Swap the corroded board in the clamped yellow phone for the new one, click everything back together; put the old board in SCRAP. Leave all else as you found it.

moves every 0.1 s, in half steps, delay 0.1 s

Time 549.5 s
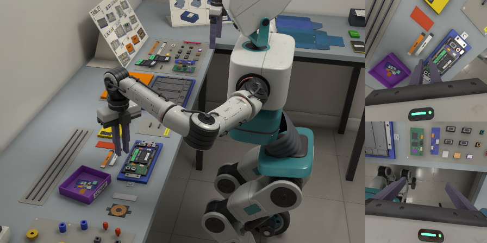C533 R543693723500600500526500597128e602659754 L456714537500600500585500553017e517664499

L479500493500536500500
L479500493500536500500
L481502494500536500500e492490508
L483504493499536502500
L484502496499536502500
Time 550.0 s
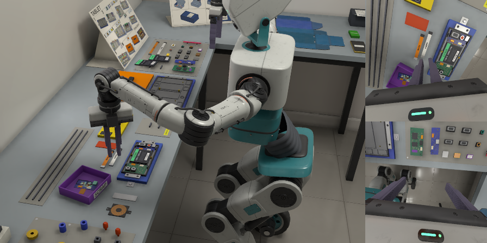C533 R543693723500600500526500597128e602659754 L451714535501600500598499521017e515663501

L484502496500536500500
L487504495500536500500
L487504495500536500500
L477512492500530500500
L468520489500522500500
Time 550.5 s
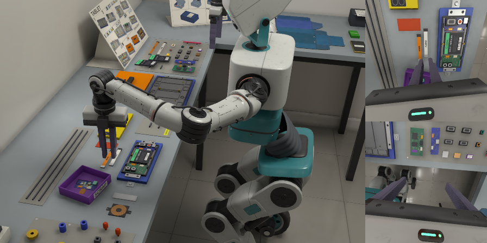C533 R543693723500600500526500597128e602659754 L447715534500600500599500487017e512663503

L472530490
L483534495499504502500
L493522497
hold
hold
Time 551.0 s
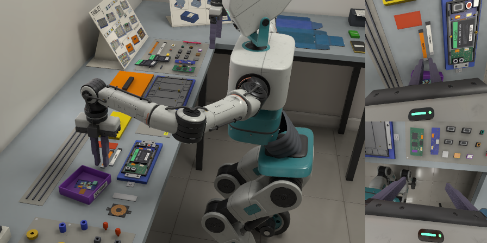C533 R543693723500600500526500597128e602659754 L441722532500600500598500479017e510664504

hold
L497506501
L499514502500498500500
L500518500
L501518498
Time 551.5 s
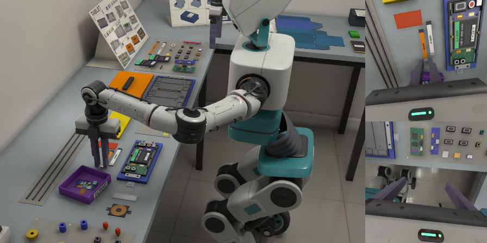C533 R543693723500600500526500597128e602659754 L441724532500600500598500480017e510665504

hold
L500504500
hold
hold
L500500500500500500494
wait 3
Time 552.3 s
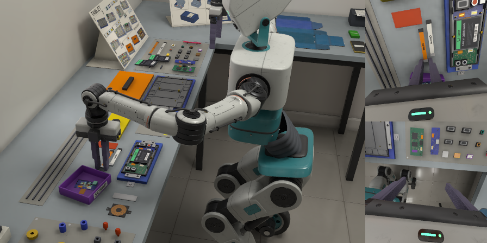C533 R543693723500600500526500597128e602659754 L441726532500600500598500480013e510666504

hold
hold
L500496500
L500490500
L504474502
L511452500e507482499
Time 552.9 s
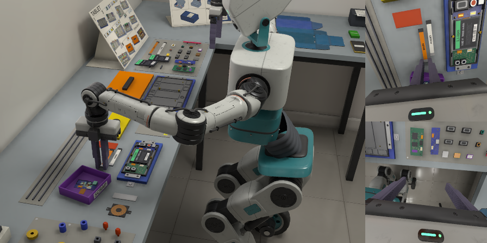C533 R543693723500600500526500597128e602659754 L442723532500600500598500480013e511665504

L533446499e521482487
L566454498
L588474496
L597496496
L581516498
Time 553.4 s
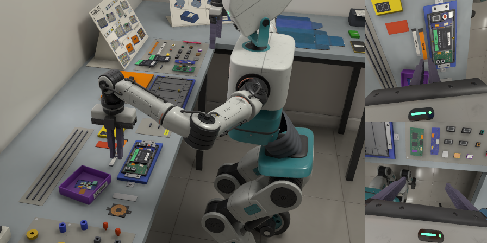C533 R543693723500600500526500597128e602659754 L459714531499600499598501480013e522666495

L553528498
L526526500
L509514499
hold
hold
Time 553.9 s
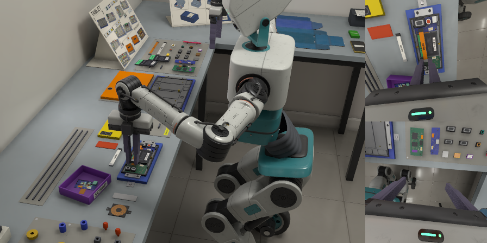C533 R543693723500600500526500597128e602659754 L467718531500600500598500480013e528670492

hold
L499506502
L500512500
L500514500
L500510500
L500506500
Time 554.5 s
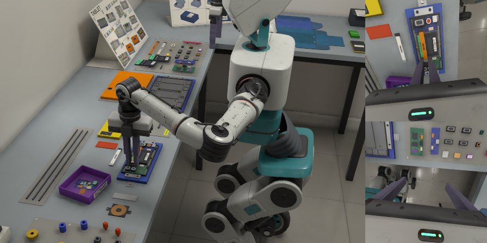C533 R543693723500600500526500597128e602659754 L467721531500600500598500480013e528671492

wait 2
L500502500500500500503
hold
L500498500
L500490500
L507486499
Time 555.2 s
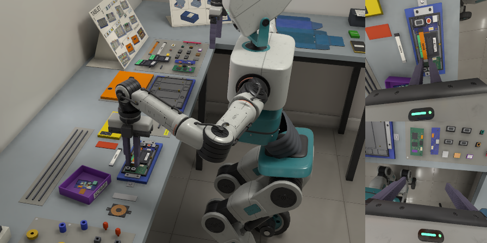C533 R543693723500600500526500597128e602659754 L467720531500600500598500480016e528671492

L519492497
L521504496
L512512497
L503516499
L502522501
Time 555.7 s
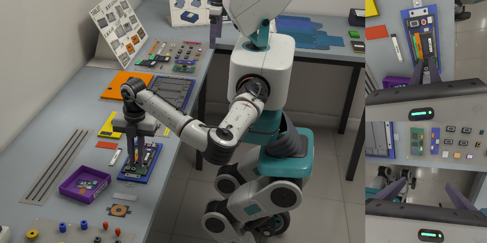C533 R543693723500600500526500597128e602659754 L470720531499600500598501480016e531672491

L502526501
hold
hold
L502508501
L500492500
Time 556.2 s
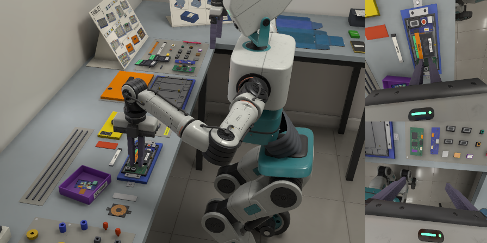C533 R543693723500600500526500597128e602660754 L470720531499600500598501480017e531672491

L485476505
L465464507
L438474513
L419492516e444464535
L419514516
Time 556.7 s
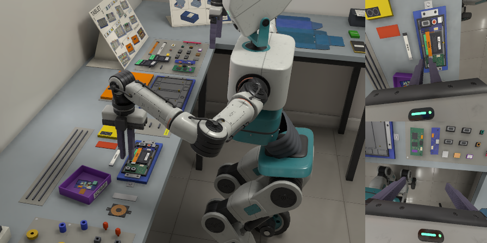C533 R543693723500600500526500597128e602659754 L460714533500600500598500480016e524668494

L432528512
L457538508
L481534503
L496520500
hold
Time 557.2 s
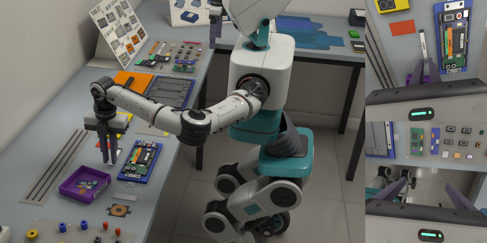C533 R543693723500600500526500597128e602659754 L448722535500600500598500480016e514665501

hold
hold
L500506500
L500514500
L500518500
L500518500
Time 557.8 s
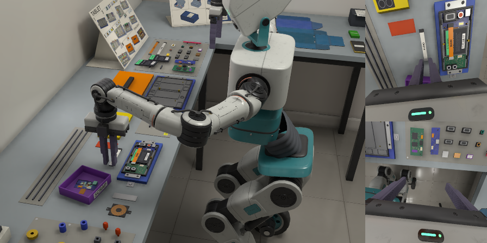C533 R543693723500600500526500597128e602659754 L448724535500600500598500480016e514666501

hold
L500504500
L500500500
hold
L500500500500500500494
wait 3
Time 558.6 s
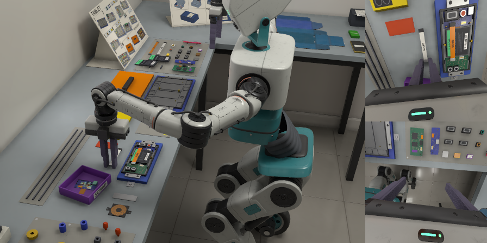C533 R543693723500600500526500597128e602659754 L448726535500600500598500480016e514666501

hold
hold
L500498500
L500492500
L500484500
L507464499
